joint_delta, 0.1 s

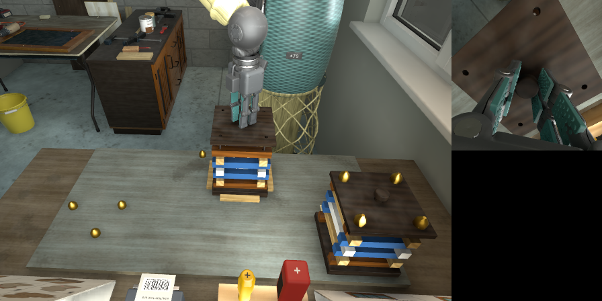R joints 144 34 36 118 -55 -60 -76, 633 -169 1078, 0 1 -100, 77 63 0, 27. Torso joints 643. Base. Camera 1260 -151 1514, -74 -8 -67, -11 99 0

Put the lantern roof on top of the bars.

R499500499500499501500474 B500500500
